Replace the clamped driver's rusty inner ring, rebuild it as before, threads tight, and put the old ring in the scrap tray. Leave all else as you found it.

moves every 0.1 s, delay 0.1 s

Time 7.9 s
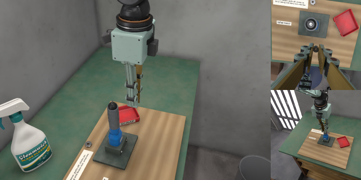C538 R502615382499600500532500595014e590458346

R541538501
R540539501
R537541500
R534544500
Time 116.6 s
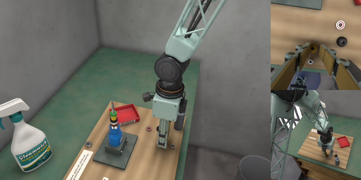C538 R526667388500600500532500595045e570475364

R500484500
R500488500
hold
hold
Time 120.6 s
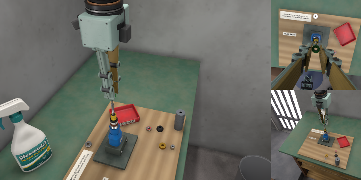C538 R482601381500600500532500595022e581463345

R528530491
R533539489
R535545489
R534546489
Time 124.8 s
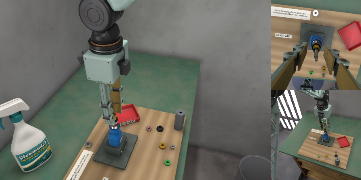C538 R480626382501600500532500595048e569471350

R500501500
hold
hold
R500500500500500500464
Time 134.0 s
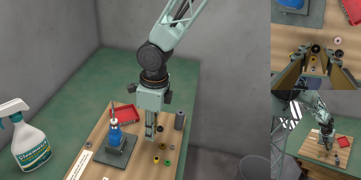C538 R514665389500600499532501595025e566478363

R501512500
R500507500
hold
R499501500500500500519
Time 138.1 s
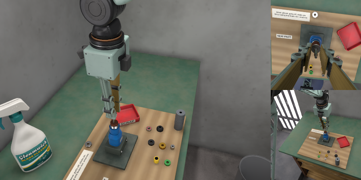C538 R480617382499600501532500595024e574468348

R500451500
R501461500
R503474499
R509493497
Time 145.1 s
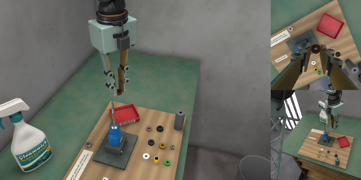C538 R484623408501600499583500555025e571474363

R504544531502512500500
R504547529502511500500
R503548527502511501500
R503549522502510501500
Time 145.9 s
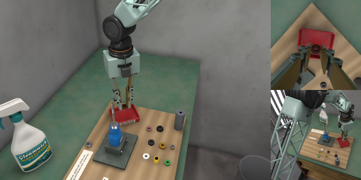C538 R486657425501600499594500533025e559492380

R500504500
hold
R500500500500501500500
hold
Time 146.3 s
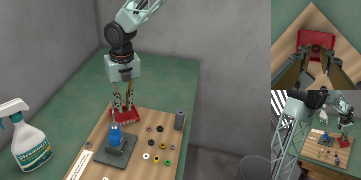C538 R486659425500600500594500533025e558492380

hold
R500509498
R499518497
R499522497
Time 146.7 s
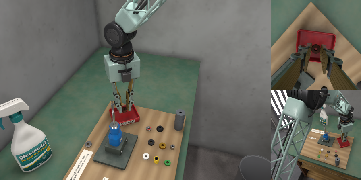C538 R486661425500600500595500533025e557494381

R500518499
R500511500
R500507500
hold
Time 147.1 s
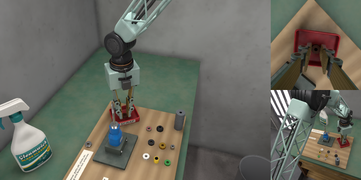C538 R486668425500600500595500533025e554497382

R500502500500500500510
R500502500500500500505
hold
hold
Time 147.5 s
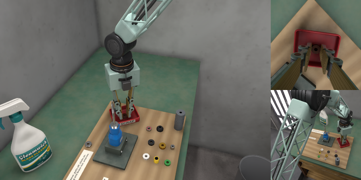C538 R486668424500600500595500533030e554497382

hold
hold
R499490499
R497479497500499500500
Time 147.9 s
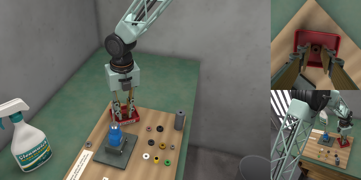C538 R486666424500600500595500533030e555496382

R492466491500498500500
R486460484500496500520
R482457478500495499500
R479458475500494499500
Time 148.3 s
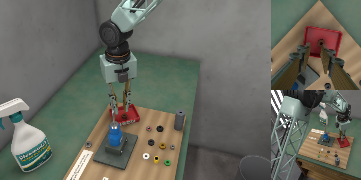C538 R480649417500600501592500538033e558489374

R476462473500494499500
R474465471499494500500
R471469468499494500500
R470475466499494500500
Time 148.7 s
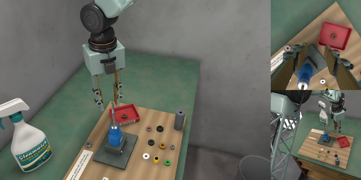C538 R468635405500600501589500546050e558485364

R468486464499494500500
R469499466499493500500
R473517471499493500500
R479532476500494501500
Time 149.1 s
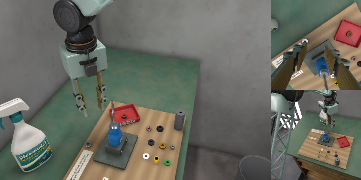C538 R456636391501600501584499554050e551488357

R484543483500494501500
R489549487499494501500
R493552493499495501500
R497549496499496502500
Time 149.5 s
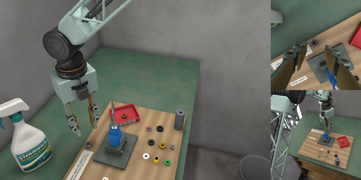C538 R452654387502600501580498560050e541499356

R499538499
R501526501
R501513500500500501500
hold
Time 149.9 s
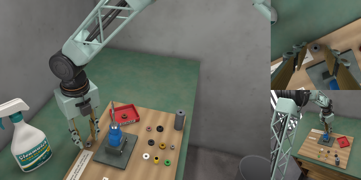C538 R452666387500600500579500562050e537504358

hold
hold
R499504501
R499507501
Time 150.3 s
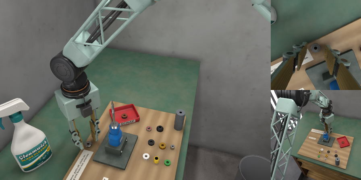C538 R452666387500600500579500562050e536504358

R499508500
R500505500
R500503500
R500502500
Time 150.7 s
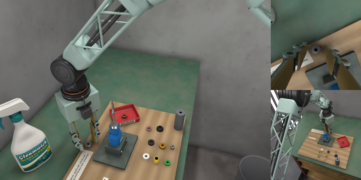C538 R452669387500600500579500562050e535506358

hold
R500500500500500500469
hold
hold
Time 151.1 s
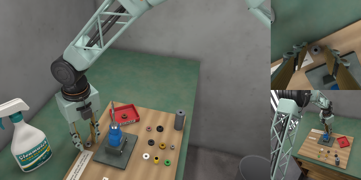C538 R452669387500600500579500562037e535506358

hold
hold
hold
R500498500
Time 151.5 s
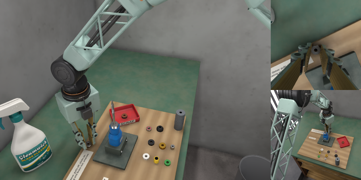C538 R452669387500600500579500562025e535506358

R500490500
R501479500
R501465500
R502455500
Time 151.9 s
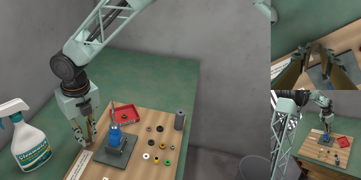C538 R452658387499600500579500562025e539501357

R503448499500499499500
R505447499500497499500
R507448499500493499500
R509448499500489499500
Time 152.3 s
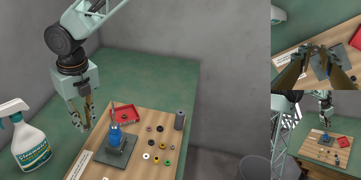C538 R454636386499600501574500567025e548490354

R511449498499488499500
R514450497499488499500
R519451497500487499500
R523452497500487498500
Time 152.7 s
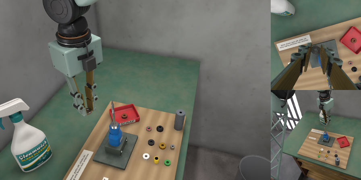C538 R460618385498600501562500578025e560478351

R529457496500487498500
R533464495499487498500
R536477494499487499500
R533491495499488499500
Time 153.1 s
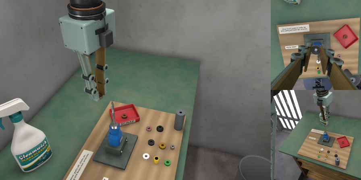C538 R473602383498600501546500589025e575467347

R523505497499488498500
R512512499500488498500
R504511500500492498500
hold
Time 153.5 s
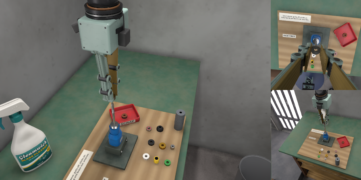C538 R480606382500600500532500595025e578465346

hold
hold
R500500500
R500502500
R500504500
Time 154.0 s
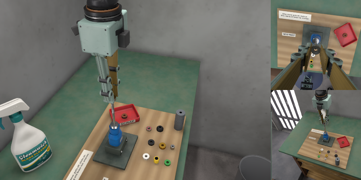C538 R480605382500600500532500595025e578465346

R500505500
R501505500
R501504500
R500505500
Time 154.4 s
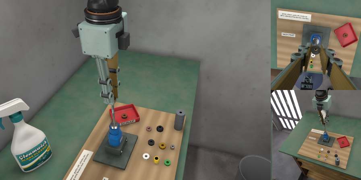C538 R480608382500600500532500595025e577465347

R500505499
R500505500
R500504500
R500504500
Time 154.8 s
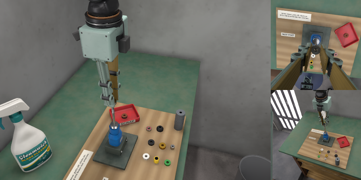C538 R480609382500600500532500595025e576466347

R500503500
hold
hold
hold
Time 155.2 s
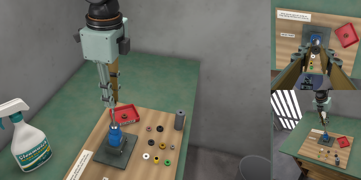C538 R480610382500600500532500595025e576466347

R500509500
R500518500
R500528500
R500533500
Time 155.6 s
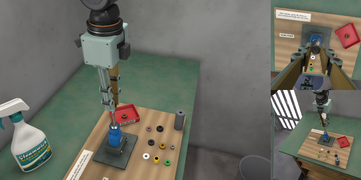C538 R480619382500600500532500595025e573468348

R500536500
R501533500
R500525500
R500517500
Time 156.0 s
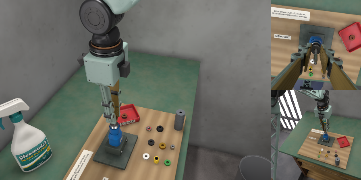C538 R480631382500600500532500595025e567473350

R500510500
R500505500
hold
R500500500500500500523
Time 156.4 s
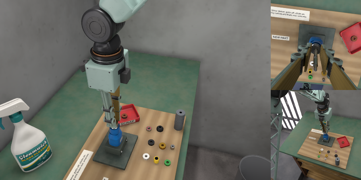C538 R480634382500600500532500595025e566474351

hold
hold
hold
hold
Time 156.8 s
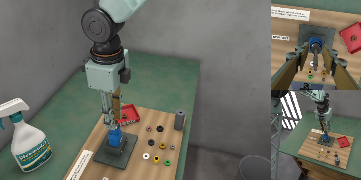C538 R480634382500600500532500595048e566474351

hold
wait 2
R509500497
R519500494
R531504490
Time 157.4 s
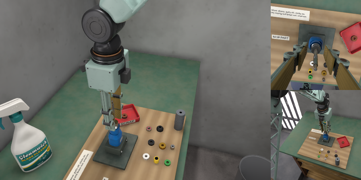C538 R482634381500600500532500595048e568472350

R537512488500500500496
R539523487
R536531488
R530538490
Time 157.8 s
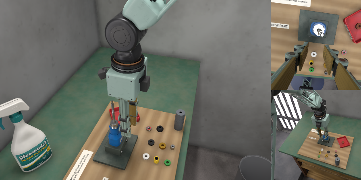C538 R497640376499600500532500595044e572469349

R525542492
R519543494
R514542495
R509532497
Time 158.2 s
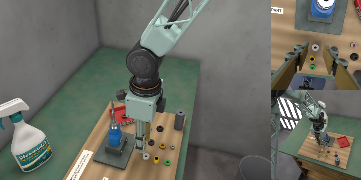C538 R507658373500600500532500595044e565475351

R504522499
R501510500
R500504500
hold
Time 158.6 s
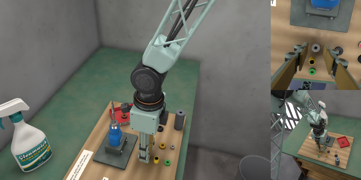C538 R508666372500600500532500595044e561478353

hold
R500503500
R500506500
R500507500
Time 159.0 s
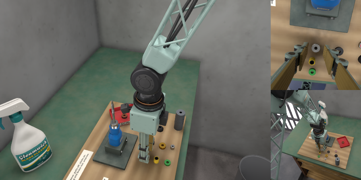C538 R508667372500600500532500595044e560479353

R500505500
hold
R500502500
R500501500500500500475
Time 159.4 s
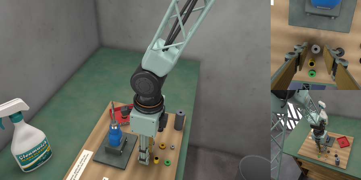C538 R508669372500600500532500595044e559480354

hold
hold
hold
hold
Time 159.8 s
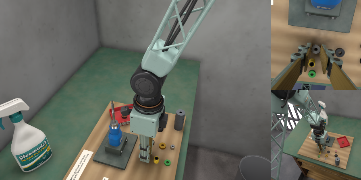C538 R508669372500600500532500595024e559480354

hold
R500498500500500500494
R500490500
R500479500
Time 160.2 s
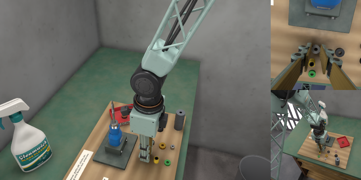C538 R508668372500600500532500595024e560479353

R499465500
R498454500
R497448501
R495447502
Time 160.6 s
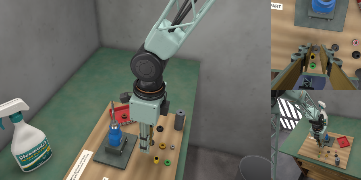C538 R508650372499600500532500595024e572469349

R493448502
R490448503
R488449504
R485449505
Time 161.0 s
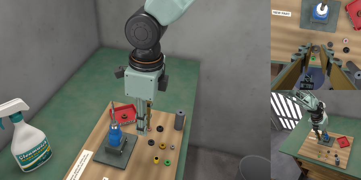C538 R504628374500600500532500595024e584461344

R481451506
R476453508
R470458510
R465465511
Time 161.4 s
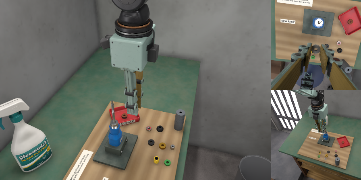C538 R495608377500600500532500595024e587459343

R463479512
R465492511
R475505508
R486512505
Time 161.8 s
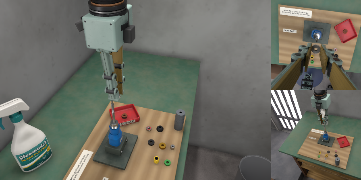C538 R482603381502600499532500595024e579464346

R494510502
R498504501
hold
hold
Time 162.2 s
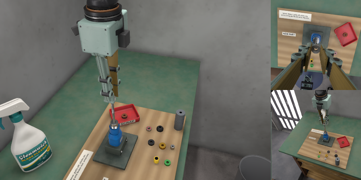C538 R480605382500600500532500595024e578465346

R500501500500501500500
R500503500
R500504500
R500505500
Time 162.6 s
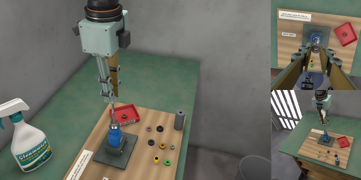C538 R480606382500600500533500595024e578465346

R501505500
R500505500
R500505500
R500505500
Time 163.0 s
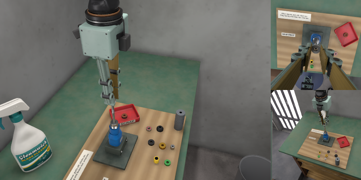C538 R480608382500600500533500595024e577465347

R500505500
R500504500
R500504500
R500503500
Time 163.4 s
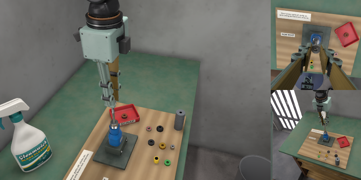C538 R480610382500600500533500595024e576466347

hold
hold
hold
R500511500
R500523500
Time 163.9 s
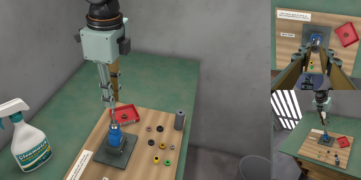C538 R480612382500600500533500595024e575466347

R500535500
R500538500
R500534500
R500527500
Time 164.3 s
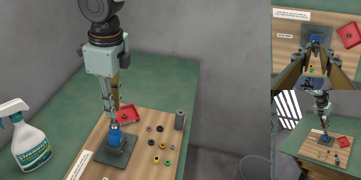C538 R480627382501600500533500595024e569471350

R501516500
R500508500
hold
R500500500500500500524
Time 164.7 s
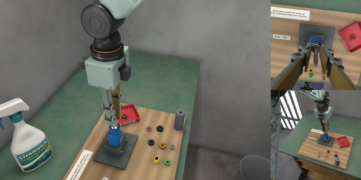C538 R480631382500600500533500595024e567473350

hold
hold
hold
hold
